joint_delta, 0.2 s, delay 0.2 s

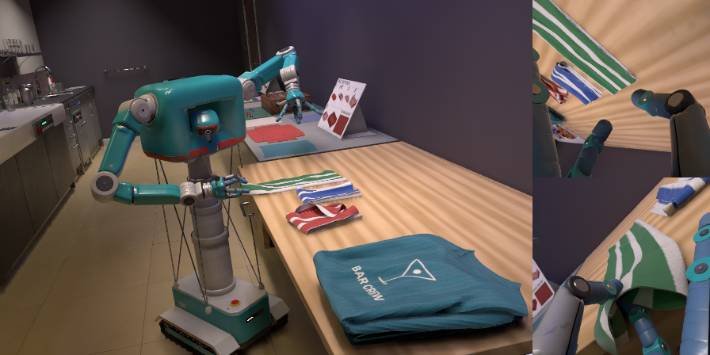R joints 12 47 -57 115 -115 -14 -31, 377 -85 831, 59 81 2, 1 1 -100, 0, tips 0 -7 120, 84 0 118, 0 6 120, -75 0 122. L joints -4 109 12 144 92 -46 25, 345 291 1001, 45 -34 -83, -67 49 -56, 30, tips 0 22 123, 92 0 112, 0 -22 123, -96 0 109. Torso joints 410. Base. Camera 1644 -1222 1357, -68 67 -29, 72 69 -11

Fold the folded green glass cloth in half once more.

R357340760590422882491500t500523481i500500500m500469471 L501501500500501501500499t500500500i504500496m500500500r501500501 B500500500
